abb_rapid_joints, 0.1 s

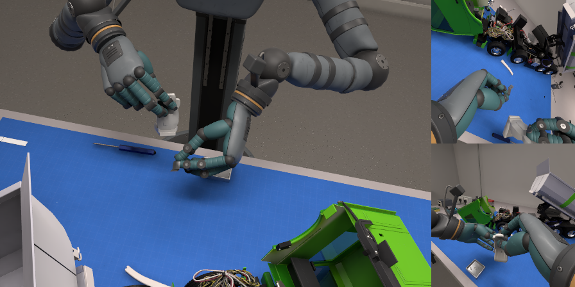R joints 40 27 -20 117 -125 68 -142, 488 -18 181, 14 69 -71, 90 21 38, 0, tips 15 38 124, 24 52 126, 6 54 125, -10 43 56, -22 41 51. L joints 54 38 -52 110 42 -63 128, 541 25 115, 31 -86 -41, -76 -48 44, 0, tips 16 -44 123, 21 -55 126, 4 -51 124, -13 -47 122, -27 -49 109. Torso joints 677. Camera 1037 115 747, -65 -5 -76, -18 98 9
T_ROB_R: MoveAbsJ [39.6,26.6,-19.5,117.0,-124.6,67.6,-142.0], vmax, fine, tool0;
T_ROB_R: g_MoveTo 0.0;
T_ROB_R: Set_thumb [14.6,38.3,123.5];
T_ROB_R: Set_index [24.1,51.6,126.0];
T_ROB_R: Set_middle [5.9,54.0,124.5];
T_ROB_R: Set_ring [-10.2,42.9,56.2];
T_ROB_R: Set_little [-21.9,41.5,51.0];
T_ROB_L: MoveAbsJ [54.1,38.4,-51.9,110.2,41.7,-63.0,127.6], vmax, fine, tool0;
T_ROB_L: g_MoveTo 0.0;
T_ROB_L: Set_thumb [16.4,-44.0,122.8];
T_ROB_L: Set_index [21.0,-54.5,126.2];
T_ROB_L: Set_middle [3.8,-50.8,124.1];
T_ROB_L: Set_ring [-12.9,-47.4,121.6];
T_ROB_L: Set_little [-27.5,-49.2,109.3];
Set_torso [677.1];

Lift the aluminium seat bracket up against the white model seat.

T_ROB_R: MoveAbsJ [40.3,25.0,-21.3,115.5,-126.6,66.7,-141.8], vmax, fine, tool0;
T_ROB_R: Set_thumb [22.6,83.1,93.7];
T_ROB_R: Set_index [15.5,23.5,109.9];
T_ROB_R: Set_middle [4.4,32.5,110.3];
T_ROB_R: Set_ring [-10.4,43.2,56.1];
T_ROB_R: Set_little [-21.5,41.5,50.9];
T_ROB_L: MoveAbsJ [50.8,37.2,-49.6,112.0,37.9,-62.2,135.0], vmax, fine, tool0;
T_ROB_L: Set_thumb [15.4,-82.0,97.8];
T_ROB_L: Set_index [18.0,-19.8,104.8];
T_ROB_L: Set_middle [5.3,-36.7,115.0];
T_ROB_L: Set_ring [-12.1,-44.3,120.2];
